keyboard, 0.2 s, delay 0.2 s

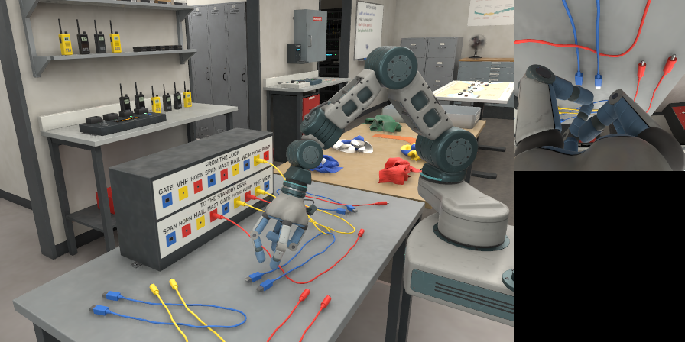R 30 501 847, -30 91 -30, 4 -30 -95, 34, tips 0 -25 127, -23 0 99, 0 29 157, -28 0 158. Base. Camera 571, -1 31 95, 100 2 0

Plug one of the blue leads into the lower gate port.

> x1
